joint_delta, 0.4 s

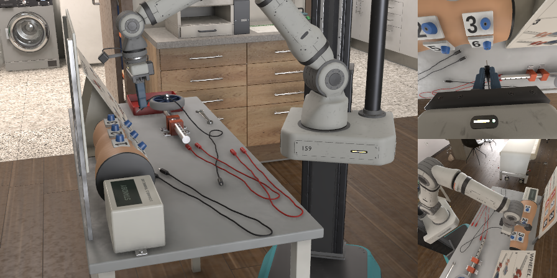R joints 59 33 82 1 70 1, 363 -495 179, -4 8 -100, -86 -51 -1, 11. Torso joints 434. Base. Camera 1863 100 624, -91 -24 -33, -25 97 -3

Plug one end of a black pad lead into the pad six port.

R500519493496495510489 B500500500
